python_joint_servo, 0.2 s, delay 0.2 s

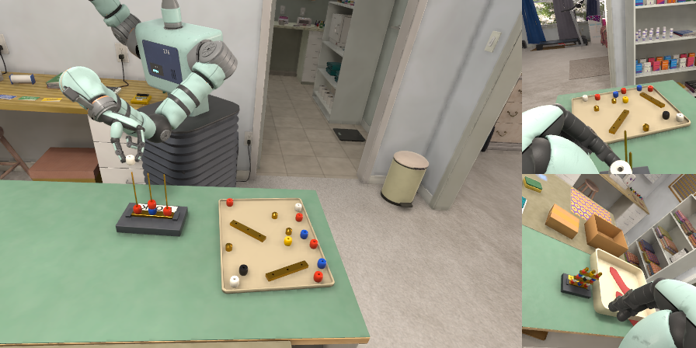R joints 151 47 -86 89 -107 111 -142, 406 3 474, 0 0 -100, 100 0 0, 81, tips 13 -10 103, 18 89 104, 3 90 105. L joints 58 -2 22 91 -12 -156 172, 528 376 174, 41 49 -77, 77 -64 0, 8, tips 13 -25 105, 13 -53 105, 6 -38 54. Torso joints 238. Base. Camera 882 936 536, -73 -44 -53, -56 82 9
right.servo_j([2.634, 0.820, -1.494, 1.549, -1.874, 1.941, -2.483])
right.gripper.move(0.081)
right.move_thumb(0.013, -0.010, 0.103)
right.move_index(0.018, 0.089, 0.104)
right.move_middle(0.003, 0.090, 0.105)
left.servo_j([1.015, -0.037, 0.378, 1.583, -0.205, -2.718, 2.994])
left.gripper.move(0.008)
left.move_thumb(0.013, -0.025, 0.105)
left.move_index(0.013, -0.053, 0.105)
left.move_middle(0.006, -0.038, 0.054)
torso.move(0.238)
base.move(0.000, 0.000, 0.000)

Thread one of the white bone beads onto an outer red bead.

left.servo_j([1.020, 0.001, 0.387, 1.532, -0.195, -2.675, 2.990])
left.gripper.move(0.000)
left.move_thumb(0.014, -0.032, 0.103)
left.move_index(0.014, -0.045, 0.103)
